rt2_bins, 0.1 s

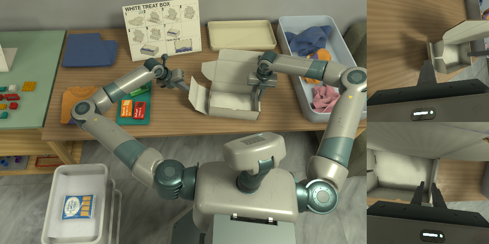R 628 -110 852, 0 -2 -100, -1 -100 2, 25. L 627 237 875, 27 -54 -80, -1 -83 56, 0. Base. Camera -260 169 1981, 53 5 -85, 11 -99 1

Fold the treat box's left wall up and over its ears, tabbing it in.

0 128 128 128 128 128 128 208 128 128 128 128 129 128 255 128 128 128
